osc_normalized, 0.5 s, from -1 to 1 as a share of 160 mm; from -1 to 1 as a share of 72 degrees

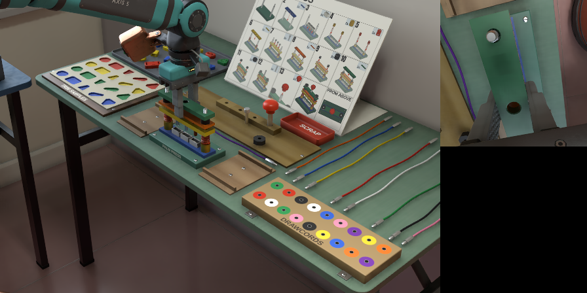R 676 37 97, 0 0 -100, -100 -4 0, 29. Base. Camera -113 -1031 811, 55 65 -52, 77 -64 1

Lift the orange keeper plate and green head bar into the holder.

[0.003, -0.001, 0.124, 0.000, 0.000, 0.000, 0.73, 0.000, 0.000, 0.000]
